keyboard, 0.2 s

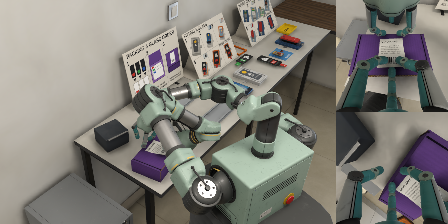R -107 1050 1209, -20 97 11, 85 23 -47, 43, tips 0 -30 147, 24 16 146, -25 15 146. L 4 1037 1149, -65 67 36, 13 -37 92, 22, tips 0 19 146, 16 -9 146, -17 -9 147. Base. Camera 1134, 0 60 80, 100 0 0

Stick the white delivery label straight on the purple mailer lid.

R> z2 L> d18 r24 s10 z3
